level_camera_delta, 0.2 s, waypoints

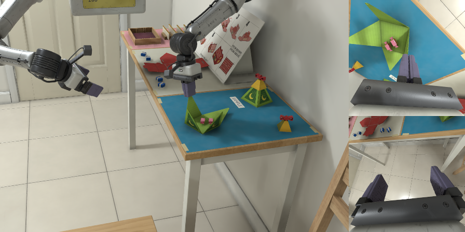R -250 576 1161, 60 58 55, 56 18 -81, 94. L 81 640 1241, 18 97 -19, -65 26 72, 1. Camera 739, 2 51 86, 100 -4 0

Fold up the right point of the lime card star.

R552524514512520489500 L508497510517516513499
